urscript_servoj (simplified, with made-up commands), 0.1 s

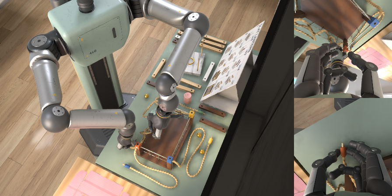R joints 96 21 -122 102 -63 8 71, 439 -114 19, -16 -4 -99, -16 99 -1, 13, tips 0 -15 146, 23 24 147, 0 16 147, -23 -21 97. L joints 107 15 -104 85 -70 28 -46, 540 -10 216, -13 -23 -96, 87 -49 0, 23, tips 0 21 145, 23 -24 147, 0 -19 147, -23 22 98. Torso joints 719. Base. Camera 1058 -305 1442, -46 25 -85, 55 83 -6
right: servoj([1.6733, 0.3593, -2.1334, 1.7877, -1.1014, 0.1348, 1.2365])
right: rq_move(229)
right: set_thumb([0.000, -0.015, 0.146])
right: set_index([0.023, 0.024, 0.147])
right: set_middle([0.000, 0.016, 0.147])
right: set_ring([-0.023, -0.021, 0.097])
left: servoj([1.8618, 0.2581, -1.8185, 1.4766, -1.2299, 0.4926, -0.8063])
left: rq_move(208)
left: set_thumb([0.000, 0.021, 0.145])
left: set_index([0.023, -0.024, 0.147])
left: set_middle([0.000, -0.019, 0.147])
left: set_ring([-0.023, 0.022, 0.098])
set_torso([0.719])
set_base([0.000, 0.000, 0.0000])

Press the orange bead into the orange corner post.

right: servoj([1.6695, 0.3602, -2.1346, 1.7857, -1.0961, 0.1344, 1.2335])
right: rq_move(255)
right: set_thumb([0.000, -0.013, 0.144])
right: set_index([0.023, 0.025, 0.147])
right: set_middle([0.000, 0.013, 0.146])
right: set_ring([-0.023, -0.021, 0.098])
left: servoj([1.8619, 0.2572, -1.8188, 1.4751, -1.2302, 0.4934, -0.8069])
left: rq_move(207)
left: set_thumb([0.000, 0.022, 0.145])
left: set_middle([0.000, -0.020, 0.147])
set_base([0.000, 0.000, 0.0002])
